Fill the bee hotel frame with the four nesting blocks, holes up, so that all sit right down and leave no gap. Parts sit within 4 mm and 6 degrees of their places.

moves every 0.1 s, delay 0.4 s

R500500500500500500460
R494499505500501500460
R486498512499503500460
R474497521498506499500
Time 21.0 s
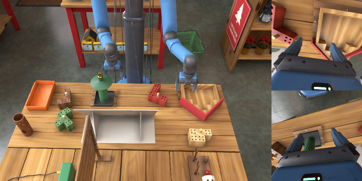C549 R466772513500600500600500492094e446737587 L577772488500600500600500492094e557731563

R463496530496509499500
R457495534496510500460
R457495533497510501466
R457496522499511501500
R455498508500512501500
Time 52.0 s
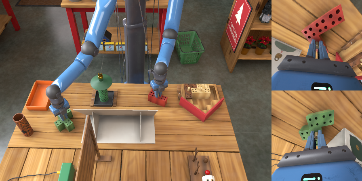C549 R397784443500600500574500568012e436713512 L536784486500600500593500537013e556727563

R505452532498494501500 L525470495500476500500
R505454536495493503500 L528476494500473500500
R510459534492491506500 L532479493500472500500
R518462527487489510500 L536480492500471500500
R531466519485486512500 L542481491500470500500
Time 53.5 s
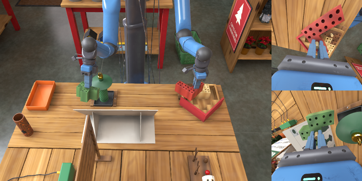C549 R440737462489591461517541590012e461736544 L591752477501600496487505599013e577721554

R544528516508515489500 L530520526504479502500
R538534521511521489500 L519521517504487501500
R532532520511521491500 L508518508
R525525516509517493500 L501511502501499500500
R518517511507512496500 L499505500
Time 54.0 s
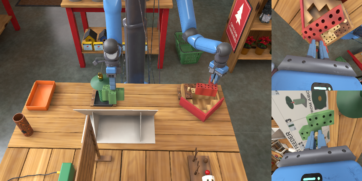C549 R473740461501592462504538592012e469737545 L619756490501600495435504576013e588724562

R511510507504508498500 L499501500
R505504503
L500499501
hold
hold
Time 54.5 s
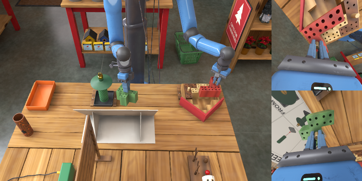C549 R489755471505597478540519590012e471738551 L624764494500600500426500568013e590725564

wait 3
L500499500
L501501501
L501502501
L501504501
L500504500
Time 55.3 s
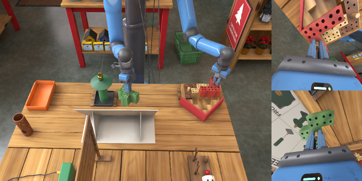C549 R491756471505598479543517589012e471738552 L624765494500600500427500568013e589725564

L500504500
L500504500
L500505501
L499505501
L499504501
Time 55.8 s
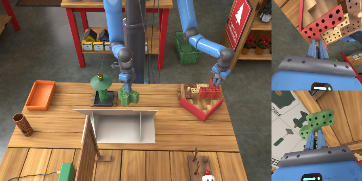C549 R491756471505598479542517589012e471738552 L625767494500600500427500568013e590725564

L500504500
L500504500
L500503500
hold
hold
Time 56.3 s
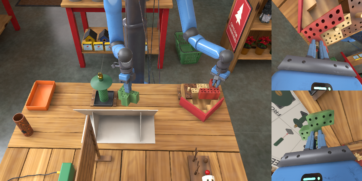C549 R491756471505598479542517589012e471738552 L625770495500600500427500568013e589726565

L500499501
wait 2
L500507500
L500516501
L500519501
L500517501
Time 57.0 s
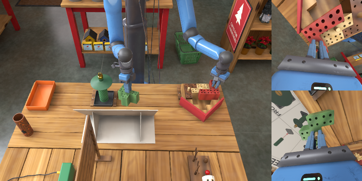C549 R491756471505598479542517589012e471738552 L625772495500600500427500568013e589726565

L500512501
L500506501
L500502501
L500501500500500500511
hold
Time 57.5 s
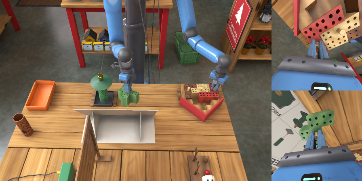C549 R491756471505598479542517589012e471738552 L625779495500600500427500568013e589726566

hold
L500500500500500500500
hold
hold
L500500501
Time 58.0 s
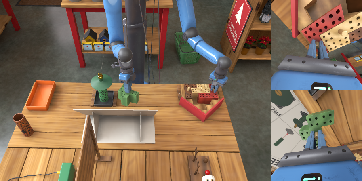C549 R491756471505598479542517589012e471738552 L625781495500600500427500568013e589726566

hold
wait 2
L500489500
L500477500500500500510
L500468501
L501467503
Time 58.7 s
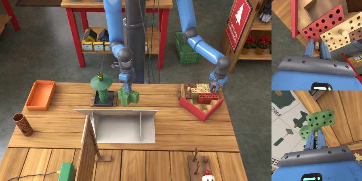C549 R491756471505598479542517589012e471738552 L625782495500600500427500568024e589726566

L505479506500501500500
L509494509501502500500
L510508513501503500500
L508517515
L506517513500501500500
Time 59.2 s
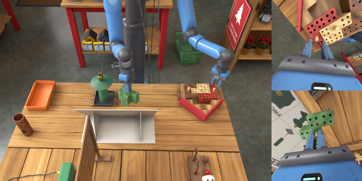C549 R490756471505598479542517589012e471738552 L625768495500600499427500568034e589726565

L503511509500501500500
L501506505
hold
hold
hold
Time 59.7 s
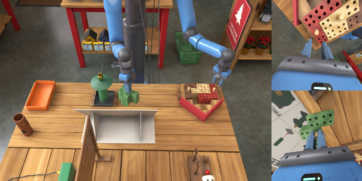C549 R491756471505598479542517589012e471738552 L630774502500600500429500571034e590728570

B501503500
B503511500
B505522500
B508533500
B511542500
B513551500
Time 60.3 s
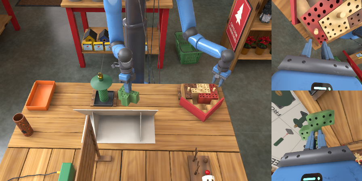C549 R491756471505598479542517589012e472738552 L630775503500600500430500571034e590728571

B514557500
B515561499
B515562499
B515562499
B515559499
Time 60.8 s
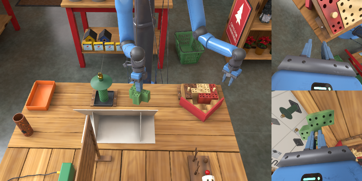C549 R510756474505598479543517589012e491738554 L649775505500600500429500571034e610728573

B514554499
B512548500
B509540500
B507530500
R496499501 B505518500
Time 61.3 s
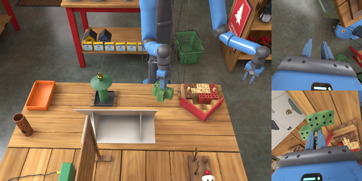C549 R548756479504598479543518589012e532738560 L687775510500600500430500571034e650728578

hold
hold
hold
hold
R502498501500500500500
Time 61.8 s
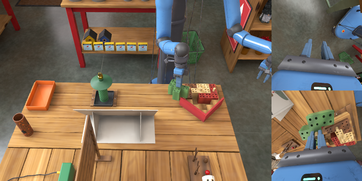C549 R566756482504598478543518589012e546738562 L705775513499600500430499571034e664728580

R503498501
hold
hold
hold
hold
